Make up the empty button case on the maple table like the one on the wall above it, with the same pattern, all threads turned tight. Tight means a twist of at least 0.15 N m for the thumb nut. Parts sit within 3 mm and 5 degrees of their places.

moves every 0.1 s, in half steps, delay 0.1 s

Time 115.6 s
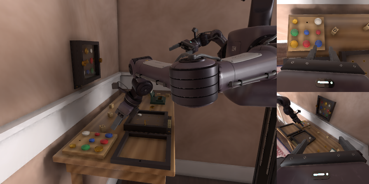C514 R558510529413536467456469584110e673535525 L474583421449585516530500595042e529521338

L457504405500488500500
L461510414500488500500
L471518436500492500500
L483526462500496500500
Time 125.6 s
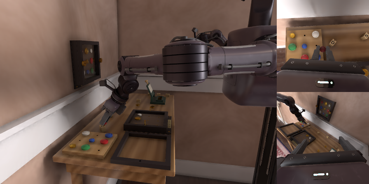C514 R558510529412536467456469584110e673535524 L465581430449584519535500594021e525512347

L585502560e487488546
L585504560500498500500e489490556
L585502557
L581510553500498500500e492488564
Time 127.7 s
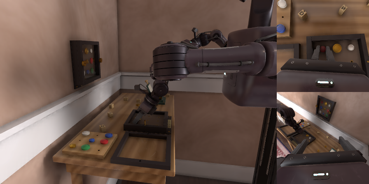C514 R558510529412536467456469584110e672535525 L497591453448584518533500594021e522514370

hold
L500504497498500499520
hold
hold
hold
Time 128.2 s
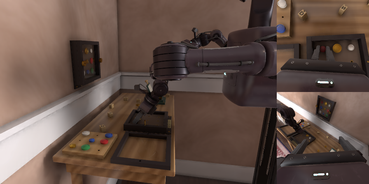C514 R558510529412536467456469584110e672535525 L497591453449584518533500594021e522514370

L501502498
hold
L503490497
L500472494
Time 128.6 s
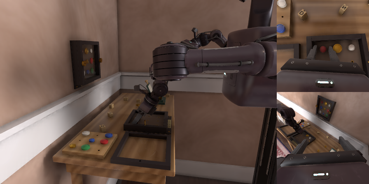C514 R558510529413536467456469584110e672535525 L496592453449584518533500594041e522514370

L487462481500498500500
L471464457
L457474434501498498500
L446490419501498498500
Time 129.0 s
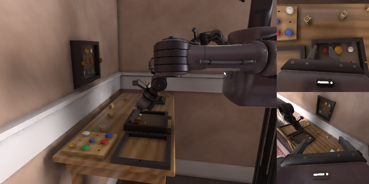C514 R558511529412536467456469584110e672535525 L493585449449584517532501595041e522510365

L441498412500498500500
L441502412500496500500e517488425
L442502414e521486429
L442502414498498499500
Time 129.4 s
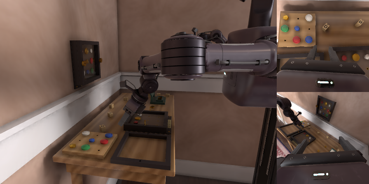C514 R558510529413536467456469584110e672535525 L481583430449584516530500595041e525509347

L445506416498498499500
L449510425500498500500
L463518442500498500500
L479524466
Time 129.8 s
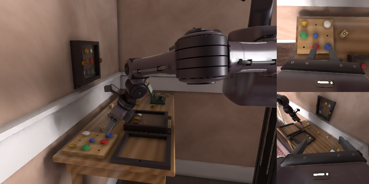C514 R558510529413536467456469584110e673535525 L469584413449585515529500596041e530509334

L490522484500498500500
hold
hold
hold
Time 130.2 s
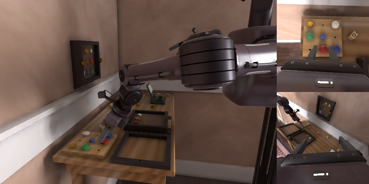C514 R558510529413536467456469584110e673535525 L465588408450585514528500596041e531511332

L502512501
L502522501
L500522500
L500514497
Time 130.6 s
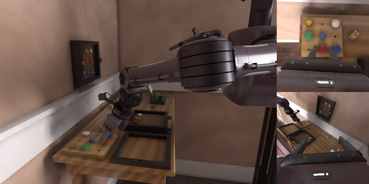C514 R558510529413536467456469584110e673535525 L466590408449585514528500596041e531512333

L501508498
hold
hold
hold
L501502498500500500460
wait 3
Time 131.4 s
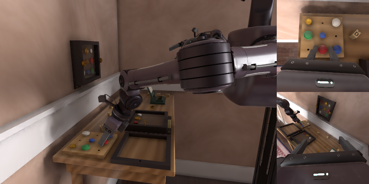C514 R558510529413536467456469584110e673535525 L465592408449585514528501596041e531513333

hold
hold
L501490498
L501472498
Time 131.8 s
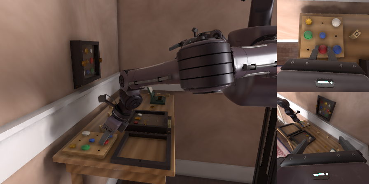C514 R558510529413536467456469584110e673535525 L465592408449585514528501596030e531513333

L503450500
L506430505
L520434525500504500500e495460512
L541456554500508500500
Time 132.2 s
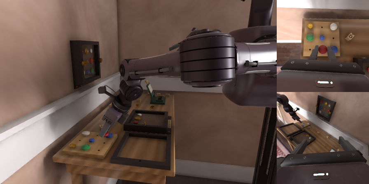C514 R558510529413536467456469584110e673535525 L466581409449585514528500596030e531509332

L555480574500508500500
L559494582500508500500
L560500583500510500500
L563502583501510498500
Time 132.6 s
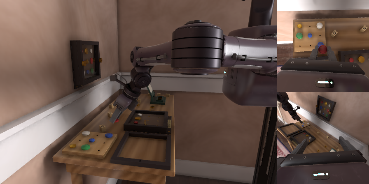C514 R558511529412536467456469584110e673535524 L476575424450585517534500594030e528505341

L563502580500510500500
L563502580500510500500e485490569
L562502582500510500500e489486575
L562500582500510500500e492486580
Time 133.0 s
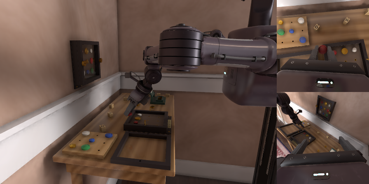C514 R558510529413536467456469584110e673535524 L490575442452585521541500591030e523505355

L562500582502510501500e499470581
L562502582503510500500e505466583
L563506580501510498500
L561512579500510500500
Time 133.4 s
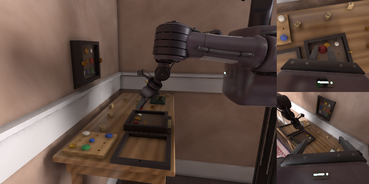C514 R558511529412536467456469584110e673535525 L503575461454585525548500588030e523500373

L550528564500510500500
L533552541
L517560520
L506548505
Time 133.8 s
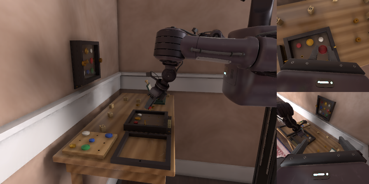C514 R558511529412536467456469584110e673535525 L514581476456585527553500585030e525504388

L501530498
hold
hold
hold
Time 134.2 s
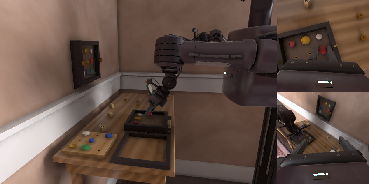C514 R558510529413536467456469584110e673535525 L514588476456585528553500585030e525508389

L501502498
hold
L501504498
L501506498
L500508497
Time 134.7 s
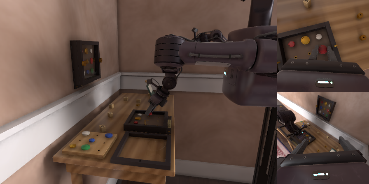C514 R558510529413536467456469584110e673535525 L514589477456585528553500585030e525508389

L500512497
L501514498
L501512498
L501508498
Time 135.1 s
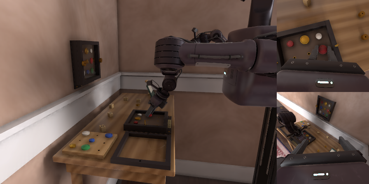C514 R558510529413536467456469584110e673535525 L514591477456585528553500585030e525509390

hold
hold
L500502497500502500510
L500502497500502500509
L501502498500500500500
